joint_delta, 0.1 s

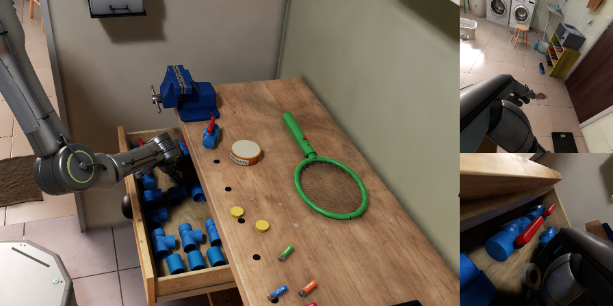R joints -12 32 83 68 -38 -89, 441 -507 20, 33 -26 -91, 62 79 0, 27, tips 17 25 148, 18 87 149, 7 54 75, -12 51 67, -26 50 60. L joints 11 23 110 17 -69 84, 670 336 305, 49 -58 -65, -61 -76 22, 114, tips 18 13 147, 25 -124 148, 5 -124 149, -15 -125 145, -33 -123 122. Torso joints 910. Camera -573 -1119 1058, 72 30 -62, 44 -90 7

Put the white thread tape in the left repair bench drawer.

R500500500500500500501t500499500i500501500m500499501r500500500l500500500
